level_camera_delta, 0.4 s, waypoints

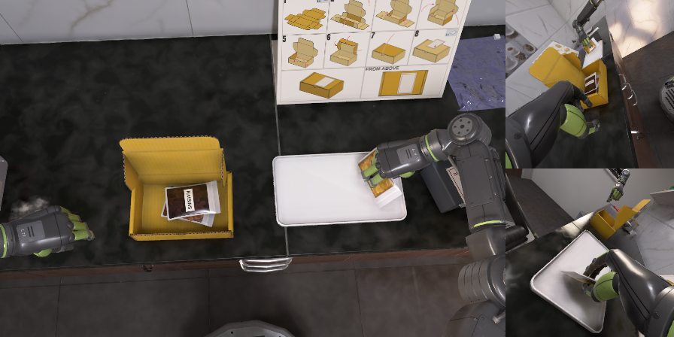R 295 953 306, -17 98 -3, -97 -18 -19, 9, tips 15 36 123, 23 59 125, 6 62 124, -10 43 56, -22 42 51. L -339 875 151, 19 98 9, -91 21 -36, 18, tips 15 -24 124, 15 -69 125, 7 -44 74, -10 -40 67, -22 -39 59. Base. Camera 1842, 1 94 33, 100 -1 0

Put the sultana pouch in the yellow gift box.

R498469498500500499492t502509497i499493498m500498499r500500500l501500501 L500500500500499500501t500500500i500500500m500500500r500500500l501500499 B500500500
